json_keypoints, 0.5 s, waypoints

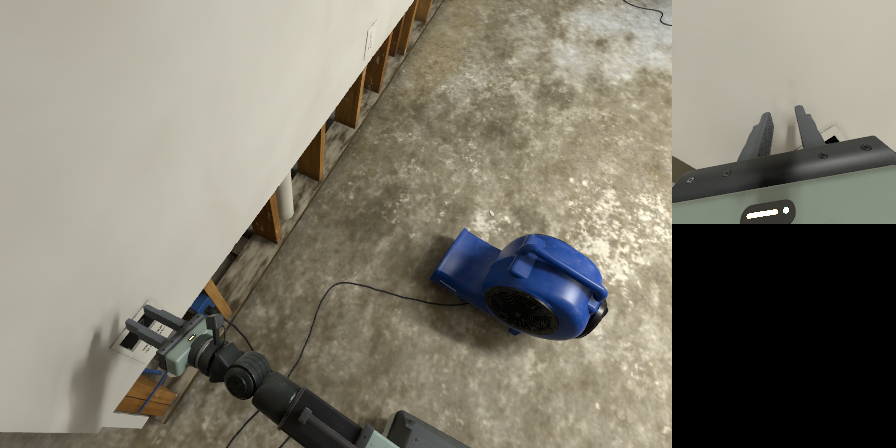R 102 872 801, -3 99 -12, 90 -3 -44, 33. Camera 76 468 1585, 46 18 -87, 45 -89 6
{"arm": {"points": [105.7, 753.4, 815.3, 78.3, 873.2, 812.6, 125.8, 871.8, 789.2]}}

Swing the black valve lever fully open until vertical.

{"arm": {"points": [105.4, 753.4, 689.5, 78.0, 873.2, 688.5, 125.6, 872.1, 665.1]}}
